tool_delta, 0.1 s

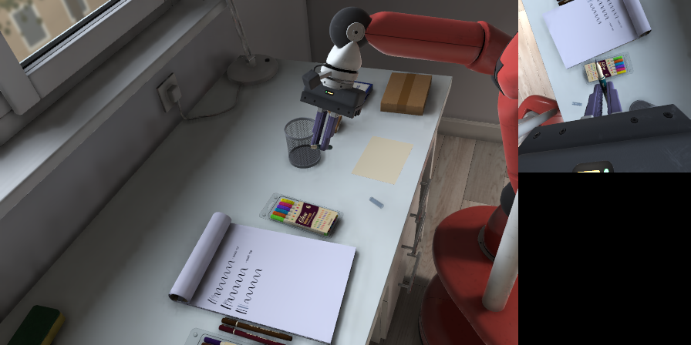R 28 594 701, -34 89 -32, -83 -13 54, 10. Camera 770, -11 68 73, 99 16 0

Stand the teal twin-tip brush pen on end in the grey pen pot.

R463520470500516510490
